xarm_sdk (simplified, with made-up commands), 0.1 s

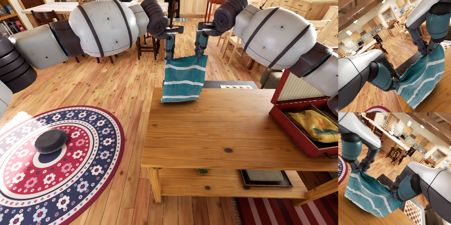R 923 -154 1147, 18 5 -98, 96 20 19, 0, tips 22 49 154, 31 63 155, 7 61 154. L 928 -5 1134, 18 -6 -98, -96 22 -19, 0, tips 22 -45 153, 31 -62 155, 7 -62 153. Base. Head 0 45. Camera 195 0 1449, 71 0 -71, 0 -100 0
right.set_servo_cartesian([923.2, -154.2, 1147.3, 169.1, -0.6, 101.7])
right.set_gripper_position(0)
right.move_thumb(21.8, 48.8, 153.9)
right.move_index(31.4, 62.7, 155.0)
right.move_middle(6.6, 61.5, 153.8)
left.set_servo_cartesian([927.6, -5.2, 1133.9, -169.2, -1.1, -102.9])
left.set_gripper_position(0)
left.move_thumb(22.4, -45.4, 153.5)
left.move_index(30.9, -62.5, 154.9)
left.move_middle(6.9, -61.7, 153.4)
base.move(0.0, 0.0, 0.0)
head.move(-0.1, 45.0)

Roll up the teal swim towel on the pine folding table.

right.set_servo_cartesian([900.0, -153.5, 1133.2, 169.4, -0.7, 101.7])
right.set_gripper_position(2)
right.move_thumb(26.4, 86.2, 136.3)
right.move_index(27.6, 37.4, 142.7)
right.move_middle(6.8, 50.7, 147.7)
left.set_servo_cartesian([906.2, -5.0, 1121.3, -169.4, -1.2, -103.0])
left.move_thumb(26.0, -81.7, 137.2)
left.move_index(27.7, -37.2, 142.5)
left.move_middle(7.1, -52.1, 147.9)
base.move(0.1, -0.2, 0.0)
